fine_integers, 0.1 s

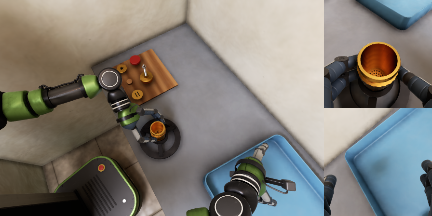R 654 -431 974, 57 -36 -74, -69 -69 -21, 126, tips 0 -75 146, 12 74 147, -12 74 147. L 516 -107 905, 38 -69 -62, -88 -47 -1, 47, tips 0 32 144, 12 -32 146, -12 -32 146. Base. Camera 428 -285 1522, 24 34 -91, 75 -66 -5
65374,-43066,97356,25833,-11934,11017,12610,0,-7486,14559,1151,7363,14674,-1151,7363,14674,51623,-10677,90530,21358,-12803,10400,4710,0,3192,14373,1151,-3235,14602,-1152,-3220,14554,0,0,0

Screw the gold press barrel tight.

65512,-43131,97256,25843,-11939,10992,12610,0,-7483,14560,1151,7360,14675,-1152,7360,14675,51777,-10762,89789,19134,-15116,9061,3230,0,-1111,12273,1152,382,13271,-1151,471,13272,11,-12,-4
